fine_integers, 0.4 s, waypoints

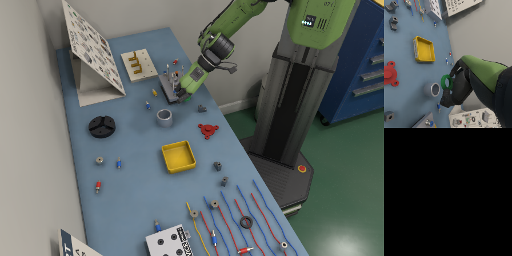R 384 -345 156, -6 -48 -87, 99 -13 0, 23, tips 16 20 107, 16 73 108, 7 44 67, -10 41 60. Base. Camera 1115 23 927, -60 -27 -76, -42 91 1
38373,-34467,15639,20671,18233,-5379,2287,1625,2050,10678,1647,7251,10820,664,4423,6741,-1012,4132,6014,0,0,0

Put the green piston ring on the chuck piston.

38310,-34470,15684,20670,18244,-5351,770,1630,2401,10573,1679,6873,10747,666,4424,6709,-1015,4141,5981,12,-1,-2255
